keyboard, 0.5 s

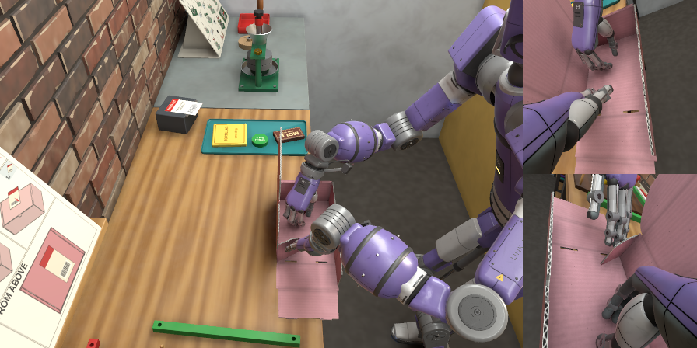R 112 952 829, 8 99 10, -63 13 -76, 21, tips 15 28 124, 21 63 125, 4 66 125, -12 66 122. L 132 906 616, 15 95 -28, 44 -31 -84, 29, tips 56 -104 75, 27 -143 97, 3 -152 104, -18 -145 97. Base. Camera 1752, -1 69 73, 100 1 0

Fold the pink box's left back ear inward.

R> z8 index 0 2 0 middle -1 -1 -1 L> a14 f2 w41 k1 l1 index -1 -1 1
